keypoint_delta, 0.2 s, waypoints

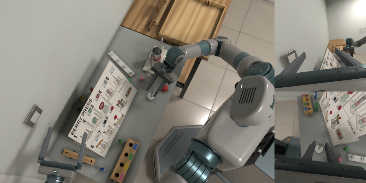R 83 1342 510, -41 81 -43, -72 0 69, 41. L -272 1028 214, 15 7 99, 99 2 -15, 128. Base. Camera 1434, 0 93 36, 100 0 0

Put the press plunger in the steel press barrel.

R501500499471500529528500474 L500500500500500500500500500
